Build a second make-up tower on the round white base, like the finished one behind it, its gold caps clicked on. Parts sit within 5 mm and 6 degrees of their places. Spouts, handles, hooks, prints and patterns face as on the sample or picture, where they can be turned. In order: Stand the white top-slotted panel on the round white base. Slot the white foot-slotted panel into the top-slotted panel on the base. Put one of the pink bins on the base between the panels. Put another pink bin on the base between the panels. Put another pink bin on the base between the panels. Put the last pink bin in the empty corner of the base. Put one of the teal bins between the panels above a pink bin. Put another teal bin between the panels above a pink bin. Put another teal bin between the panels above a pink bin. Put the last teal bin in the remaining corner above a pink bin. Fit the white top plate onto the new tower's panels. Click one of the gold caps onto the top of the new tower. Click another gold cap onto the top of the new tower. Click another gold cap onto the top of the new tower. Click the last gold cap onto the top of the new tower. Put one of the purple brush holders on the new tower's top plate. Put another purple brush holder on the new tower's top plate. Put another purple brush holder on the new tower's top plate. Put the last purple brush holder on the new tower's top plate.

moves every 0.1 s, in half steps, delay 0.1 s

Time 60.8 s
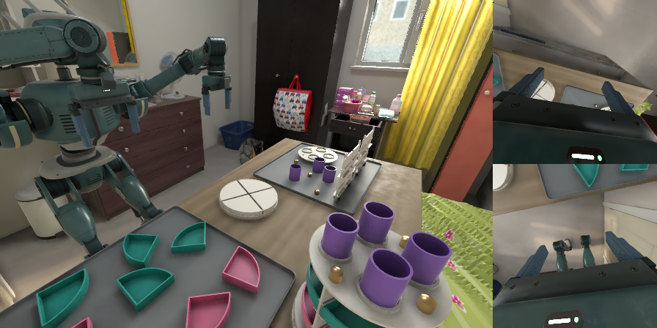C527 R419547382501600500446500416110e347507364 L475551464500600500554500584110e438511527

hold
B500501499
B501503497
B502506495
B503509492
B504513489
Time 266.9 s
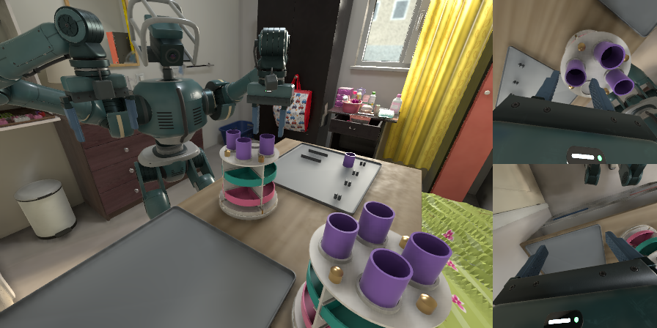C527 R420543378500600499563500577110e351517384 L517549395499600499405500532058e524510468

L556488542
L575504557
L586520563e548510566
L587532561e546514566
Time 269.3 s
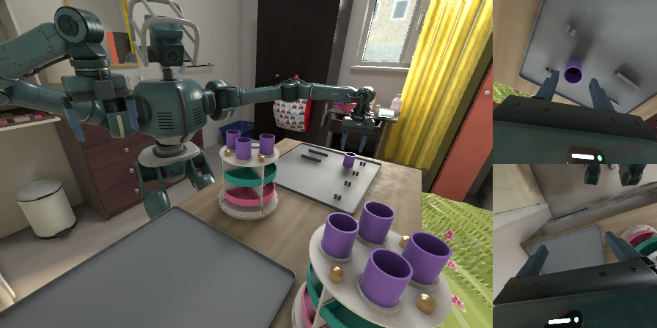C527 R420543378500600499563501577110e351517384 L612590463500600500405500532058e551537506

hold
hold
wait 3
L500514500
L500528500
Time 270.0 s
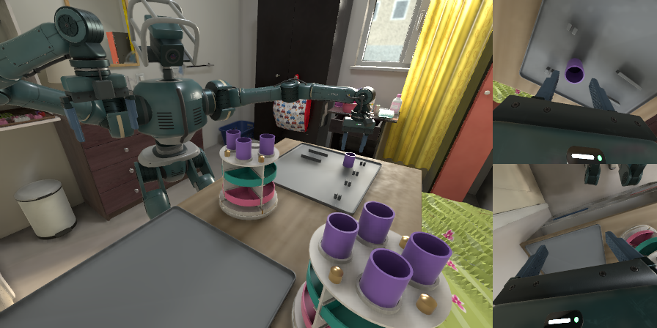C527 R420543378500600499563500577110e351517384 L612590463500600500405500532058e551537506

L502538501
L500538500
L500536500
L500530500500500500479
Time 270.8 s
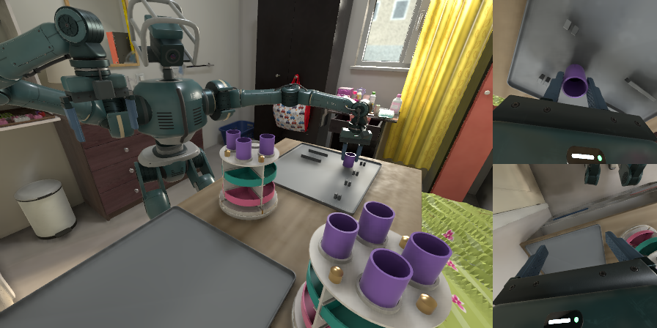C527 R420543378500600499563501577110e351517384 L612601463500600500405500532041e552542507

hold
L500500500500500500494
hold
L500500500
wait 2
L500482500
L498464499
L487458494
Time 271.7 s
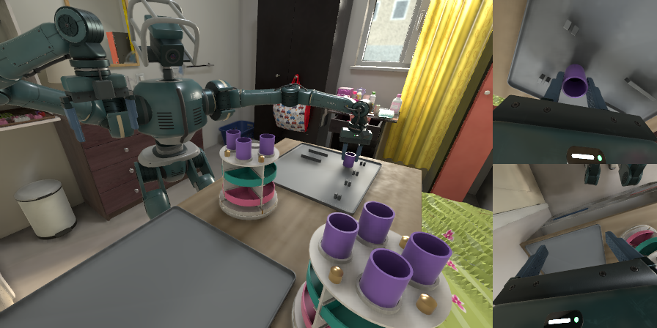C527 R421543378500600499563501577110e351517384 L613600463500600500405500532041e552541507

L472464487
L453466480e498472529
L434464470
L419458463
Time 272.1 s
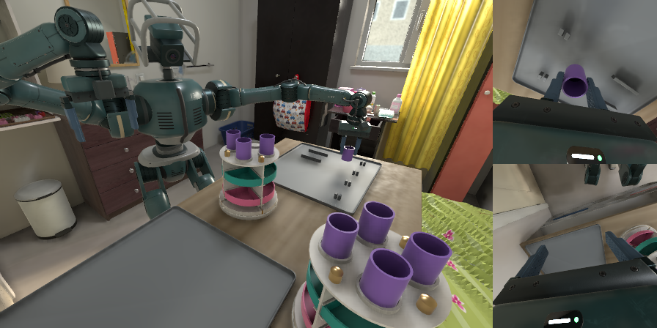C527 R421543378500600499563501577110e351517384 L607592460500600500405500532041e551537511

L412454459
L408452459
L406452458
L406452455
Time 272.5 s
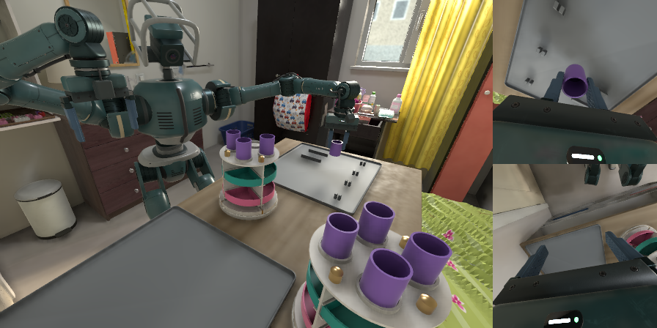C527 R420543378500600499563500577110e351517384 L589582452501600500405501532041e550532516

L407452456e492470486
L407452456e491466480
L409452457
L407452456
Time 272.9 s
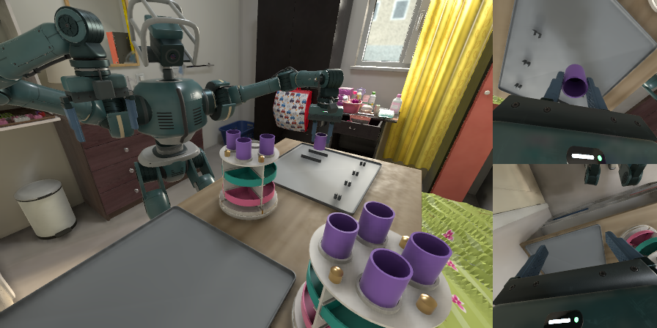C527 R420543378500600499563501577110e351517384 L569572442500600500405500532041e549526514

L407452456
L408454454
L409456453e479462454
L408458454
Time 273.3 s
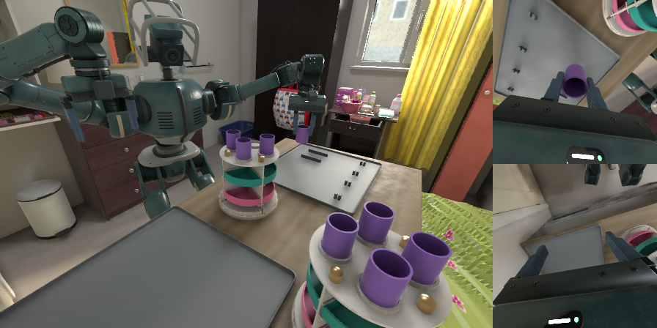C527 R420543378500600499563501577110e351517384 L549561432500600500405500532041e546520507

L407460456
L407466453
L404476449
L408492447e463474442
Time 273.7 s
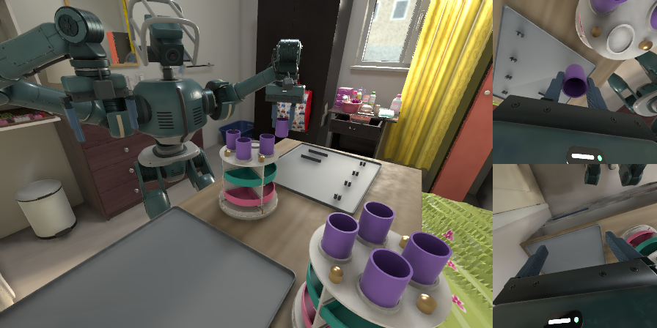C527 R420543378500600499563501577110e351517384 L529553423500600500405500532041e540512495

L418504451
L437508461
L460510473
L482506487
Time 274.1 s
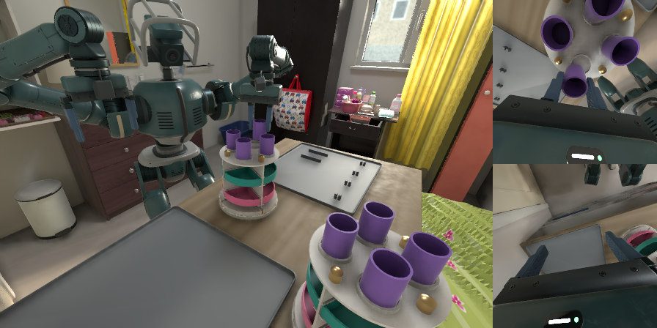C527 R420543378500600499563500577110e351517384 L511552412500600500405500532041e533508484

hold
L500500500
hold
L500500500
hold
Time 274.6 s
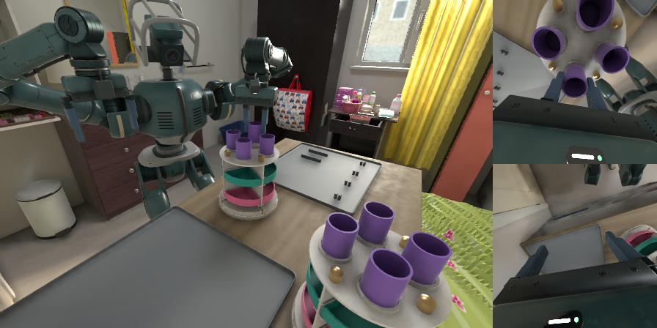C527 R420543378500600499563501577110e351517384 L509553411499600499405500532041e532508482

hold
L500508500
L500516500
L502520501
L500518500
L500512500
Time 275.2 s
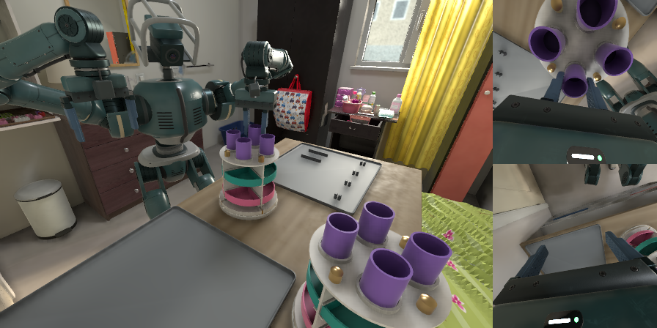C527 R420543378500600499563500577110e351517384 L509556411499600499405500533041e533509482

hold
hold
hold
L500500500500500500511
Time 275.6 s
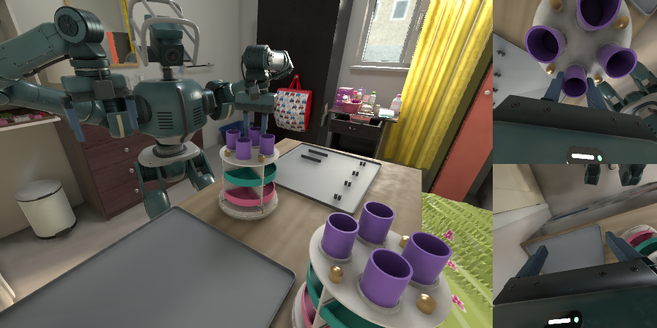C527 R420543378500600499563500577110e351517384 L509558411499600499405500533041e533510482

hold
hold
hold
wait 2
L500484500
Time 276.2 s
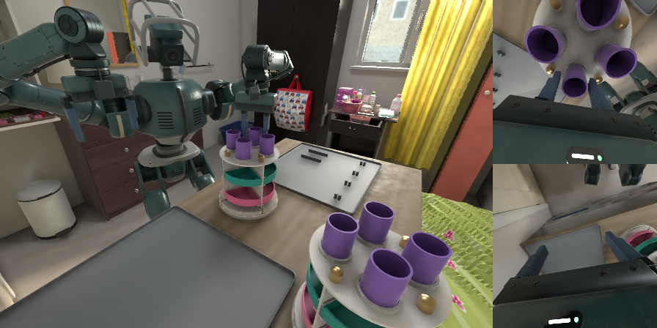C527 R420543378500600499563500577110e351517384 L509558411499600499405500533052e533510482

L500468500500500500540
L499456502500500500540
L500452504500500500540
L505456518500500500540
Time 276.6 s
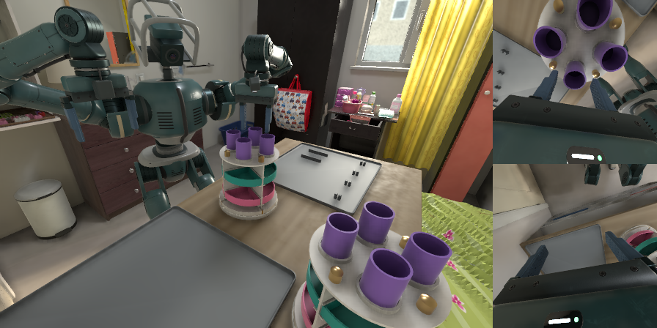C527 R420543378500600499563500577110e351517384 L509551411499600499405499532067e532508482

L512468538500500500539
L522480563
L528490584e530500580
L530496592
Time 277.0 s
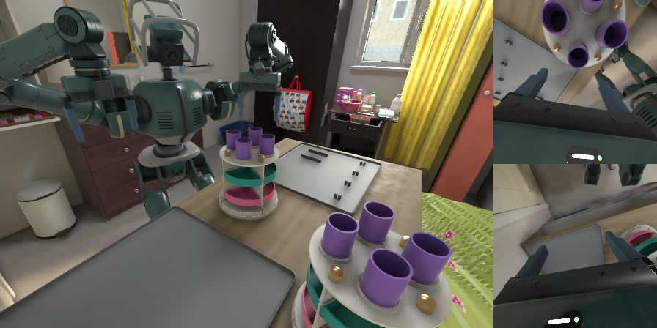C527 R420543378500600499563500577110e351517384 L512544421499600499405500532103e534506489

L529496596
L528498595
L528500595
L524500590
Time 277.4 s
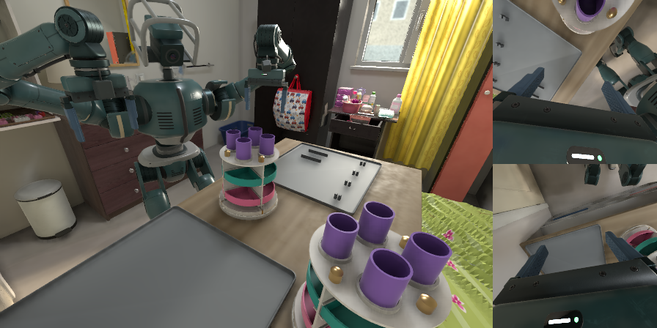C527 R420543378500600499563500577110e351517384 L518544441499600499405500532110e541509508

L520502581
L517502560e505520555
L511502540
L504500519
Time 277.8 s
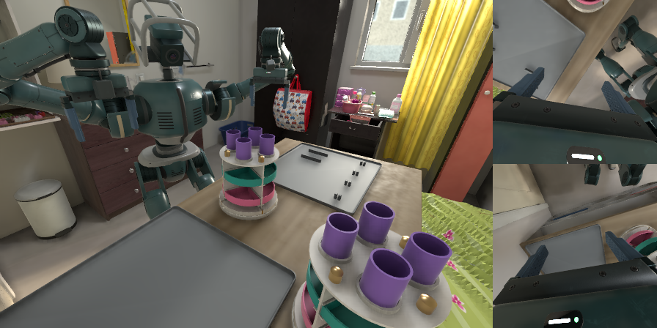C527 R421543378500600499563500577110e351517384 L523544457499600499405500532110e544515523

hold
hold
hold
hold
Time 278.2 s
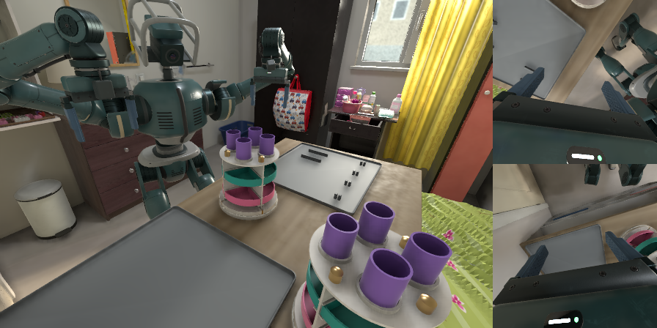C527 R420543378500600499563500577110e351517384 L523544458500600499405500532110e544516525

hold
hold
hold
hold
